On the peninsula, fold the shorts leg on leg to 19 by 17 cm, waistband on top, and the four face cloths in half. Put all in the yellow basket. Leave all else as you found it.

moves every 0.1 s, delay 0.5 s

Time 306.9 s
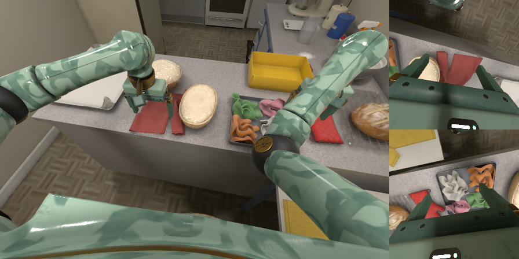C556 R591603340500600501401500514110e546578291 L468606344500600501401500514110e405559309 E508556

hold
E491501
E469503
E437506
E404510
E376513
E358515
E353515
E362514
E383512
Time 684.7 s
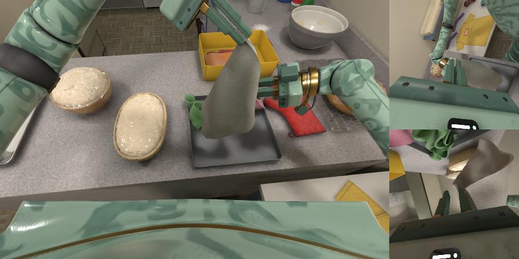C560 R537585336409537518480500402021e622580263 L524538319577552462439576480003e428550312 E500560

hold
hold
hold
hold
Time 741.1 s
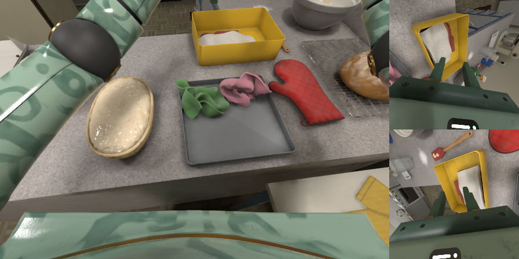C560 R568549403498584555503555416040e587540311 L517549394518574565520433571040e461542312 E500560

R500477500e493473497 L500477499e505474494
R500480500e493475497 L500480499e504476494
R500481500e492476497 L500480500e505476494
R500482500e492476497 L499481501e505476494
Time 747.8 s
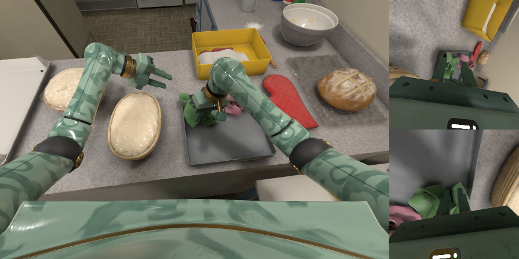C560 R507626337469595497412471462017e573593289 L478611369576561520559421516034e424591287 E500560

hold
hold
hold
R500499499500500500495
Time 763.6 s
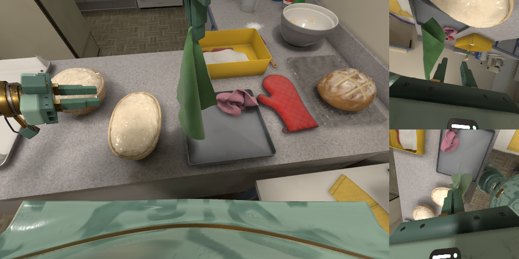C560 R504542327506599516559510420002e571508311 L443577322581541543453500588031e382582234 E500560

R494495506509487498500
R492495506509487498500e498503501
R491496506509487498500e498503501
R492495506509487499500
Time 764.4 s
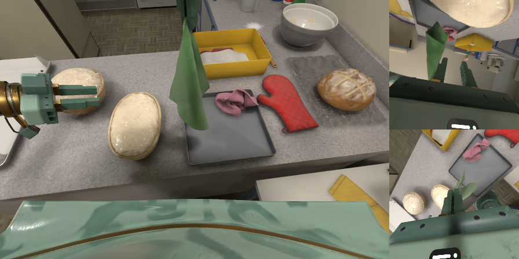C560 R501539332502593537588515456002e569509312 L443577322581541543453500588031e382582234 E500560

hold
hold
R501500500500499500500
hold
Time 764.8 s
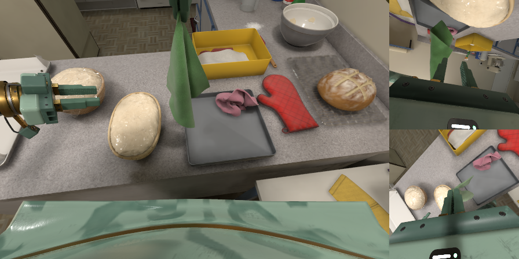C560 R497537335497588548595517475002e568513313 L443577322581541543453500588031e382582234 E500560

hold
R498499502503495501500 L501499500500502500500
R495498503506490502500 L501499500500504500500
R494498505507488503500 L502499501500504500500
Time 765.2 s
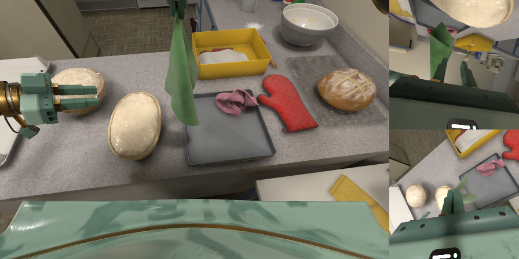C560 R496536335494585552597517482002e567515314 L443577322581541543453500588031e382582234 E500560

R493498506507487503500e499532505 L502500502500504500500
R492498505507487503500e495534504 L502500502500505500500
R491498505507487503500 L502499502500505500500
R492497505507487502500 L502498501500505500500
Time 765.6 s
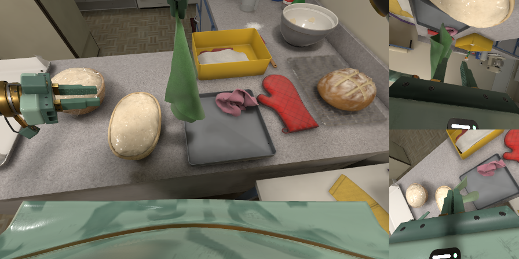C560 R496536336492584553597518486002e568516314 L443577322581541542454500589031e382582234 E500560

R494498504507487502500 L503500501500505500500
R495497504508488503500 L503500501500504500500
R495498503507488503500 L503499501500504500500
R496499502505491503500e493527496 L501499501500504500500
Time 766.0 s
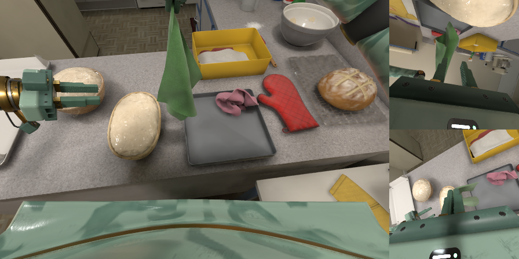C560 R493535338479579558597522506002e567528316 L444576323584541536460500592031e380580238 E500560

R497499502504493502500 L501500501
R498499501503495502500 L502500500500502500500
R499499501503495502500 L502500500
R499499501503495502500 L502499501500502500500
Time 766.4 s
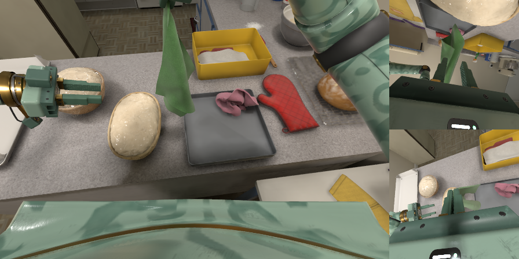C560 R490534340465572560594524526002e565541316 L445576324586541530467500594031e380579241 E500560

R499499501503495502500
R499499500502495502500 L501500500500502500500
R499499500502495502500
R499499500502497501500 L501499500
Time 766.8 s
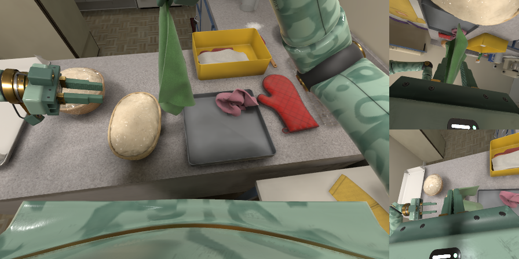C560 R489534341456567560589525538002e563550314 L446577324587541526471500596031e380579244 E500560

hold
hold
hold
hold
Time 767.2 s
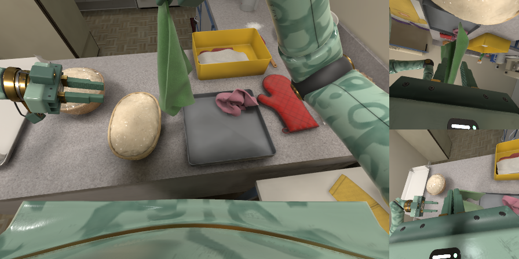C560 R488534342450563559585526545002e562555313 L446577324588541524473500596031e380579245 E500560

hold
hold
hold
hold
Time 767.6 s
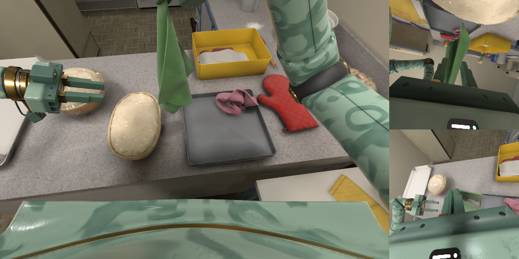C560 R488534342448562558584526548002e562556313 L447576325588541524474500596031e380579246 E500560

hold
hold
hold
hold
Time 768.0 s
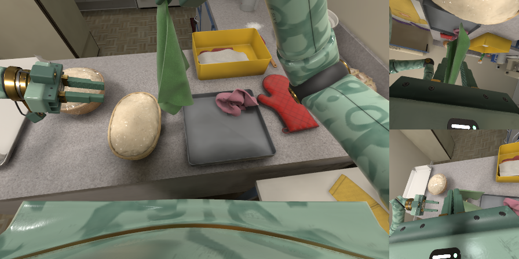C560 R488534342448562558584526548002e562556313 L447576325588541524474500596031e380579246 E500560

hold
hold
hold
hold
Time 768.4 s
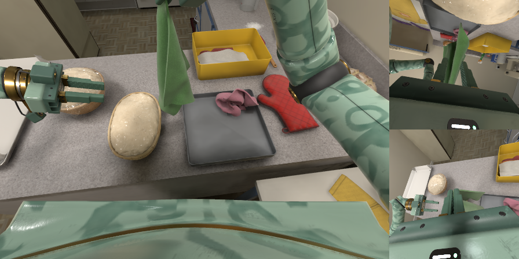C560 R488534342448562558584526548002e562556313 L447576325588541524474500596031e380579246 E500560

hold
hold
hold
hold
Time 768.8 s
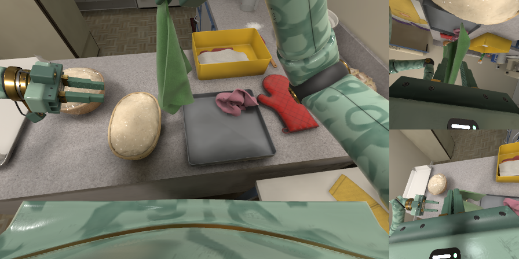C560 R488534342448562558584526548002e562556313 L447576325588541524474500596031e380579246 E500560

hold
hold
hold
hold
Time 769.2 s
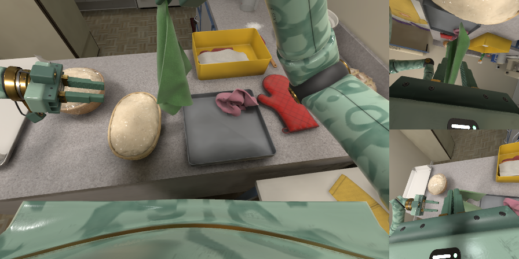C560 R488534342448562558584526548002e562556313 L447576325588541524474500596031e380579246 E500560

hold
hold
hold
hold
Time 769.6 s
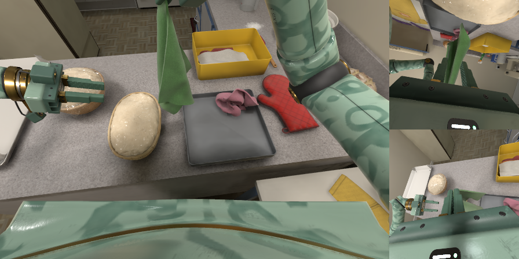C560 R488534342448562558584526548002e562556313 L447576325588541524474500596031e380579246 E500560

hold
hold
hold
hold
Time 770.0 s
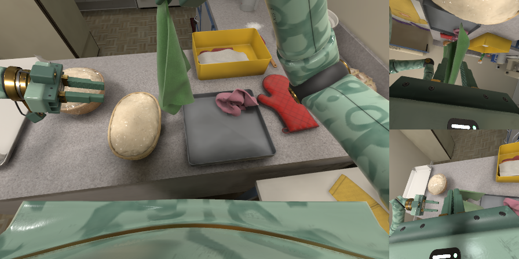C560 R488534342448562558584526548002e562556313 L447576325588541524474500596031e380579246 E500560

hold
hold
hold
hold
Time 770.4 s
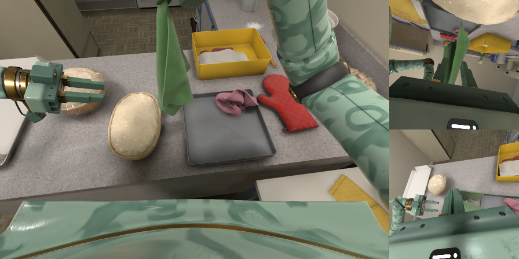C560 R488534342448562558584526548002e562556313 L447576325588541524474500596031e380579246 E500560

hold
hold
hold
hold
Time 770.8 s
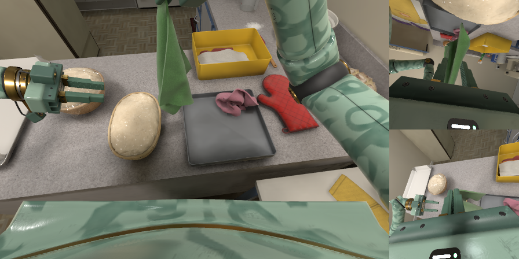C560 R488534342448562558584526548002e562556313 L447576325588541524474500596031e380579246 E500560

L511502498501497499503
L522505497501493498504e513518491
L527506496501491497500
L527506496501490497500
L526506496501490498500
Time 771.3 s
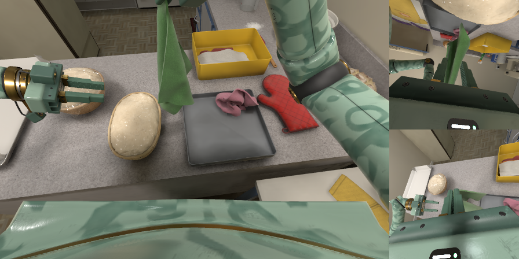C560 R488534342448562558584526548002e562556313 L447576325588541524474500596031e380579246 E500560

L526506496501490498503
L526506496502491497500
L526506495502491497500e526523488
L526505495501491498500e530524488
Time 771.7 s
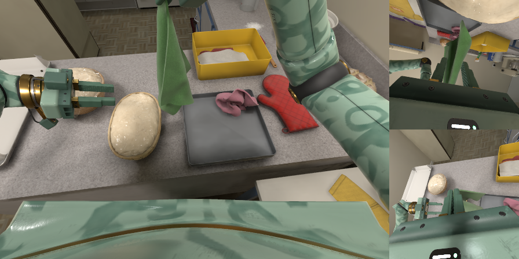C560 R488534342448562558584526548002e562557313 L454579324587538531466500594035e384584243 E500560

L524505496501491498500e530521489
L515503498501494498500
hold
hold
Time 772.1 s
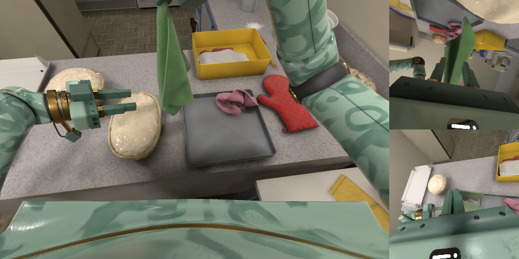C560 R488534342448562558584526548002e562557313 L465581323583534544453500588038e392592238 E500560

L500500500
hold
hold
hold
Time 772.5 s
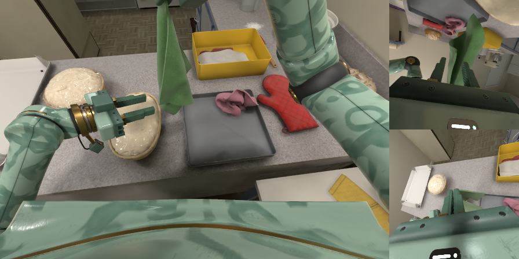C560 R488534342448562558584526548002e562557313 L474583321578531554443500582038e403601234 E500560

hold
hold
hold
hold
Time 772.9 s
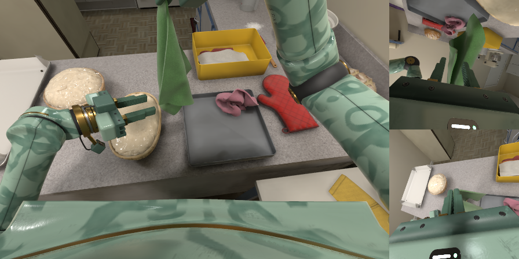C560 R488534342448562558584526548002e562557313 L474584321578530554443500582038e403601234 E500560

hold
hold
L506502504
L513505508
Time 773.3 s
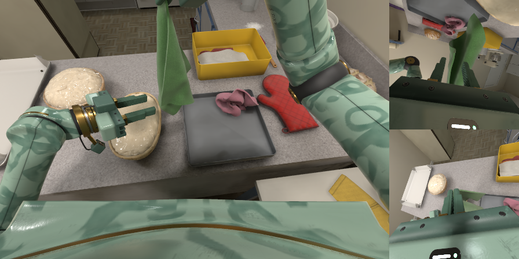C560 R488534342448562558584526548002e562557313 L474584321578531554443500582038e403601234 E500560

L518506511
L518506512500500501497
L515506510
L511504507500500500500
L506502503
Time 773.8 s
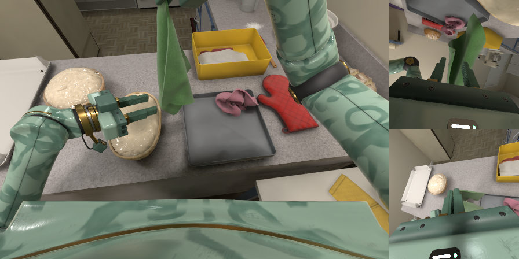C560 R488534342448562558584526548002e562557313 L476584323578531554443500582038e404601235 E500560

L502500501
hold
L500499500500500500489
hold
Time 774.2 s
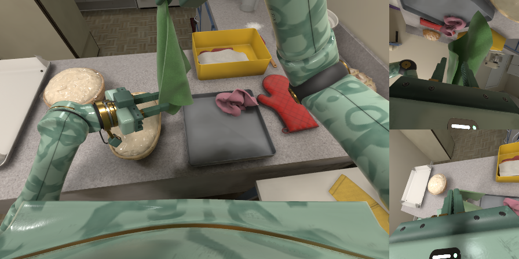C560 R488534342448562558584526548002e562556313 L483587327578531554443500582035e410604241 E500560

L500500499
L500500499500500500488
hold
L500499500500500500488
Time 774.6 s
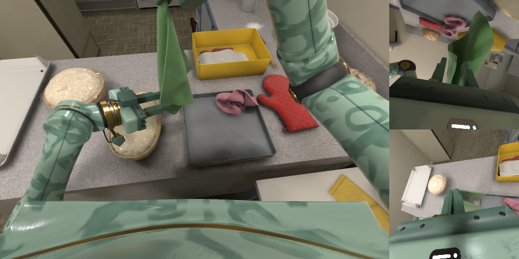C560 R488534342448562558584526548002e562557313 L484587328578531554443500582025e411605242 E500560

hold
hold
hold
hold
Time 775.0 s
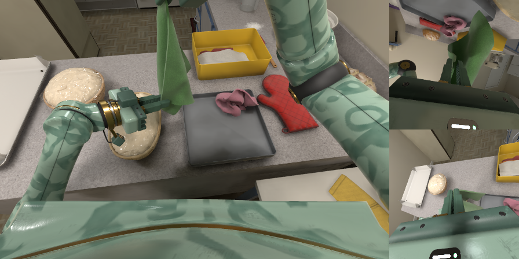C560 R488534342448562558584526548002e562557313 L484587328578531554443500582012e411605242 E500560

hold
R503500499497505503500 L497498499501501504500
R507501498494510505500e504497501 L495495499501501508500
R509501497493513506500 L493493499501502510500
R510501497493513506500 L493493499501502511500e487491518
R510501497493513507500 L492492499501502511500e487489519
R511502497492513507500 L492491499501502511500e486487520
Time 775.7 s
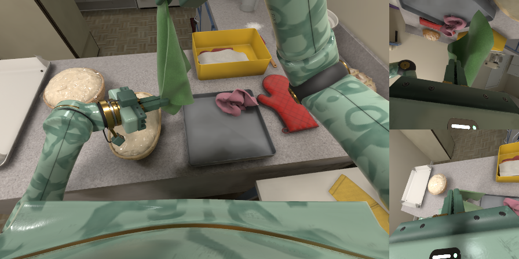C560 R488534342448562558584526548002e562557313 L484587328578531554443500582003e411605242 E500560

R511502497492514506500 L491490499501503511500e484485521
R511502497493514506500 L491490499501503510500e484484521
R511502497493513507500 L491489500501502510500e484482521
R512502497492513507500 L491488500501502511500e485481522
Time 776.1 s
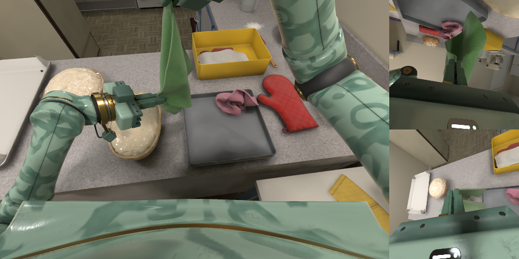C560 R491535341453563561588536530002e565554313 L481585328575540553445492583003e406602248 E500560

R511501497492513506500 L491487500501502511500
R511502497493514506500 L491487500501502510500
R510502497493513506500 L490486501501503510500
R510502497493513506500 L490485501501503510500
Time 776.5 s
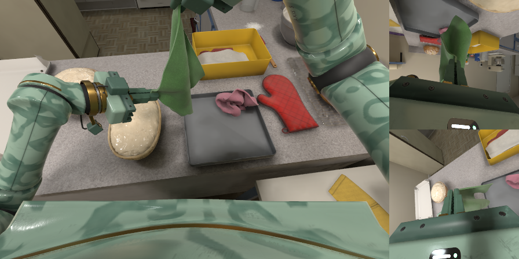C560 R496536340459565563588547508002e570550314 L477581327569551551450483585003e400596256 E500560

R511502498493513506500 L490483502501502511500
R511502498493513507500 L491482502501502511500
R511502497492513507500 L491482502501502510500
R510502497492513506500 L492482502501502510500
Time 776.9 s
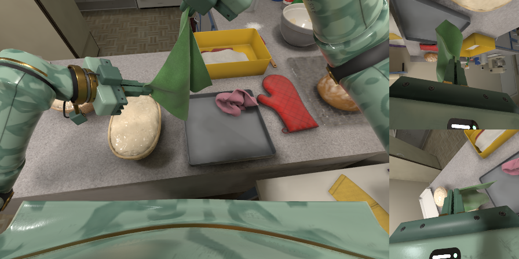C560 R500537339465568564582555486002e576544315 L473576328562560551455474586003e394587265 E500560

R510502497493514506500 L494482502501502510500
R511502497493514507500e509491498 L495482502501503511500
R511502497493513507500 L497481502501503511500
R511502498492513506500 L499481502501502511500
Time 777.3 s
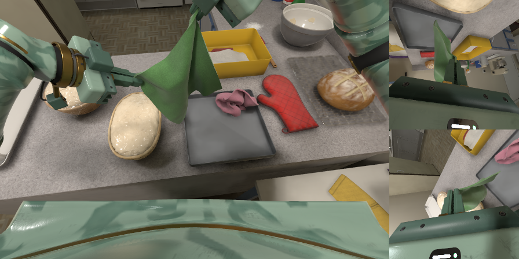C560 R505538338470572563572560466002e581538314 L469569329554568550462467586003e389576274 E500560

R512502498492514506500 L501480503502502511500
R512502497493514507500 L502480502502502510500
R512503497493514507500 L502480502501502510500
R512502497492514507500 L503480502501503511500
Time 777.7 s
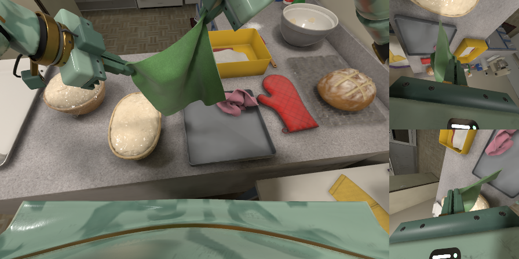C560 R509539337476575561557562446002e585533313 L466561329544575549471461587003e387563283 E500560

R512502497492514507500 L503481503501503511500
R511502497493513506500 L503482502501502511500e514473514
R509502497493513506500 L502484502501502510500e512473510
R508502497493513506500 L501486502501502510500e510475508
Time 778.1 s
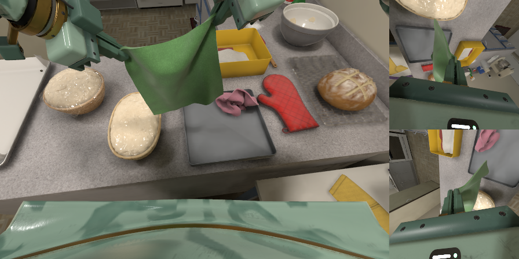C560 R514540336480580557539560430002e590528312 L466553331534580549479455587003e389550291 E500560

R505501498495508504500 L500492501501501506500
R501500499498503502500
R500499500
hold
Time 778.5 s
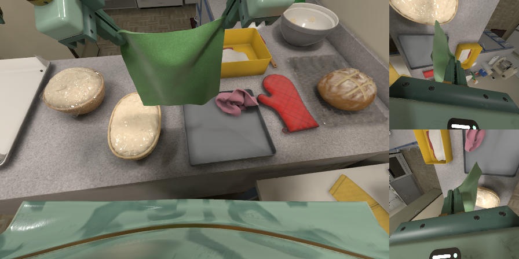C560 R519541335483584552517555418002e595525309 L467545332522584549490452587003e394538298 E500560

hold
B500502500
B499507501
B498513503
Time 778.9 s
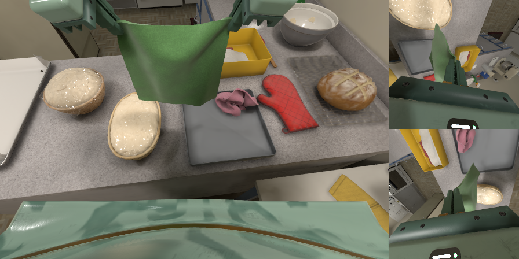C560 R521542335484586548504549413002e596523308 L468542332515585550496450587003e397531300 E500560

B497519504
B497525505
B496530507
B495535508
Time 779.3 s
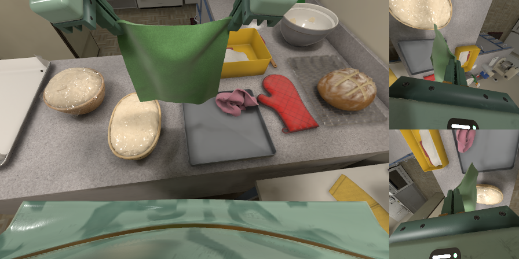C560 R521541335484586548504550413002e596523308 L468542332515585550496450587003e396531300 E500560

B494540508
B493544509
B493547510
B493550511
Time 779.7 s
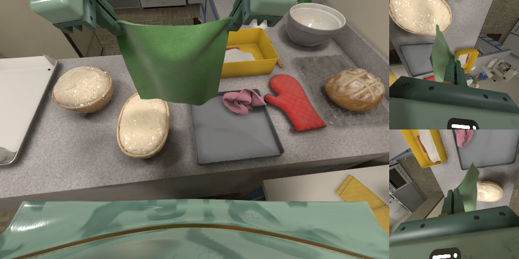C560 R521541335484586548504550413002e596523308 L468542332515585550496450587003e396531300 E500560

B493552511
B492554511
B492554511
B492554511
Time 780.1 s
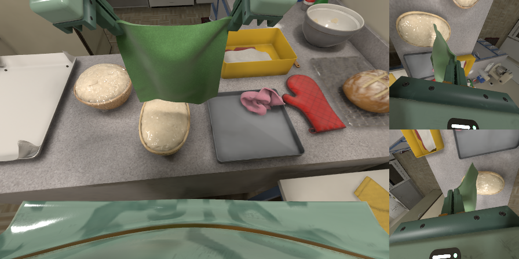C560 R521541335484586548504550413002e597523308 L468542332515585550496450587003e396531300 E500560

B492552511
B492551511
B493550511
B493547510
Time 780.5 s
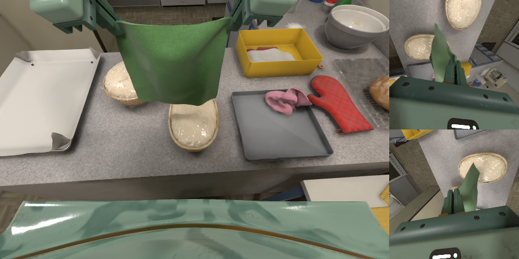C560 R521542335484586548504550413002e597523308 L468542332515585550496450587003e397531300 E500560

B494543509
B495538508
B495534507
B496529506
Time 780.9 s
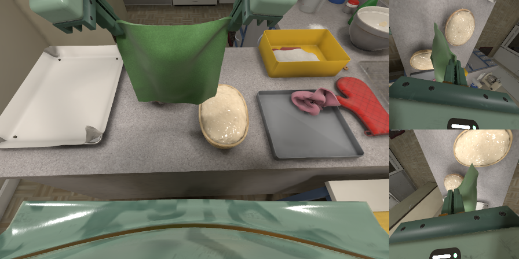C560 R521541335484586548504550413002e597523308 L468542332515585550496450587003e397531300 E500560

B497523505
B497518504
B498512502
L502499499
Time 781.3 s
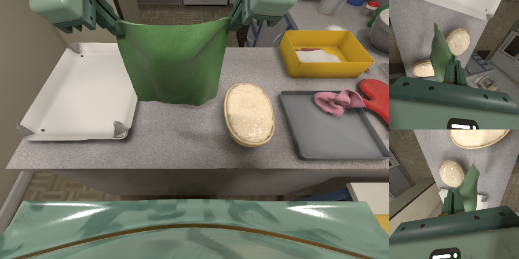C560 R521541335484586548504550413002e597523308 L468542332516585550496450587003e397531300 E500560

hold
hold
hold
hold
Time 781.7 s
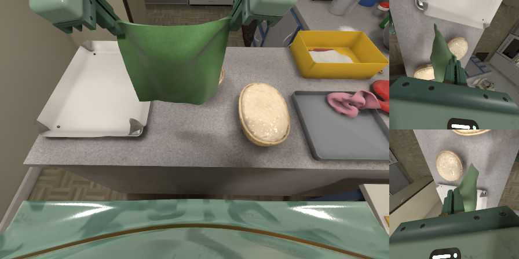C560 R521541335484586548504550413002e597523308 L468542332516585550496450587003e397531300 E500560

hold
hold
hold
R502507494495500499500 L502507494495500500500
